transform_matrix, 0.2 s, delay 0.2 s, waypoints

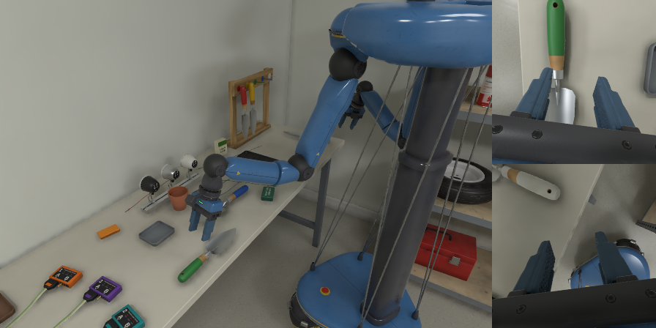R 434 -207 143, 34 1 -94, -47 -86 -18, 52. L 91 746 101, -6 33 -94, 95 30 5, 52. Base. Camera -664 994 779, 76 -42 -49, -49 -87 -1
right matrix: 0.816 -0.470 0.336 0.434 -0.502 -0.865 0.009 -0.207 0.286 -0.176 -0.942 0.143; gripper: 0.052
left matrix: -0.302 0.951 -0.062 0.091 0.892 0.305 0.335 0.746 0.337 0.046 -0.940 0.101; gripper: 0.052
base: 0.000 0.000 0.000

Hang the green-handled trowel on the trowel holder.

right matrix: 0.816 -0.471 0.336 0.434 -0.502 -0.865 0.008 -0.207 0.287 -0.175 -0.942 0.143
left matrix: -0.426 0.893 -0.146 0.048 0.845 0.450 0.289 0.782 0.324 -0.001 -0.946 0.077
